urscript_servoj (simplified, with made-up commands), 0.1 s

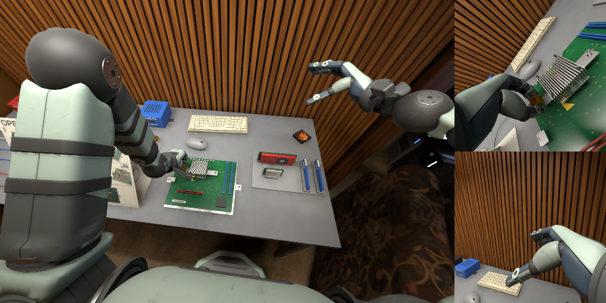R joints 143 68 49 120 12 3 -15, 529 -149 398, 26 82 -50, 94 -8 34, 81, tips 13 -10 103, 18 89 104, 3 90 105, -11 90 102. L joints 130 2 -6 129 -8 37 -6, 453 221 60, 3 0 -100, -100 0 -3, 19, tips 12 -22 105, 20 -55 106, 5 -52 105, -8 -36 47. Torso joints 727. Base. Head 7 54. Camera 126 9 650, 58 7 -81, 12 -99 0
right: servoj([2.4908, 1.1847, 0.8565, 2.0987, 0.2124, 0.0509, -0.2684])
right: rq_move(0)
right: set_thumb([0.013, -0.010, 0.103])
right: set_index([0.018, 0.089, 0.104])
right: set_middle([0.003, 0.090, 0.105])
right: set_ring([-0.011, 0.090, 0.102])
left: servoj([2.2680, 0.0262, -0.1004, 2.2505, -0.1316, 0.6544, -0.1106])
left: rq_move(195)
left: set_thumb([0.012, -0.022, 0.105])
left: set_index([0.020, -0.055, 0.106])
left: set_middle([0.005, -0.052, 0.105])
left: set_ring([-0.008, -0.036, 0.047])
set_torso([0.727])
set_base([0.000, 0.000, 0.0000])
set_head([0.1209, 0.9492])

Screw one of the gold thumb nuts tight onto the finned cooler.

left: servoj([2.2701, 0.0209, -0.0974, 2.2500, -0.1261, 0.6495, -0.1015])
left: rq_move(192)
left: set_thumb([0.013, -0.022, 0.105])
left: set_index([0.019, -0.056, 0.106])
left: set_middle([0.005, -0.053, 0.105])
left: set_ring([-0.008, -0.035, 0.047])
